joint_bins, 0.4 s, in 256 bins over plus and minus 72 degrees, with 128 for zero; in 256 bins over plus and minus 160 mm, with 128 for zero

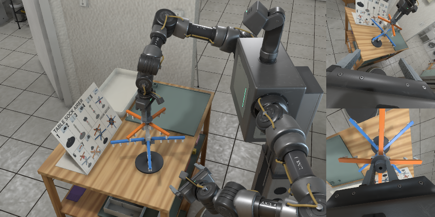R joints 106 9 -113 95 -68 14 -159, 523 -80 330, 0 0 -100, 43 90 0, 30. L joints 46 98 -65 133 -21 21 -93, 370 323 390, 34 -79 -52, -77 -55 33, 110. Torso joints 909. Base. Camera 449 1087 1368, 0 -76 -65, -100 1 -1

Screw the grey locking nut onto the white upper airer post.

127 128 127 127 129 127 128 1 128 128 128 128 128 128 128 255 128 128 128 128
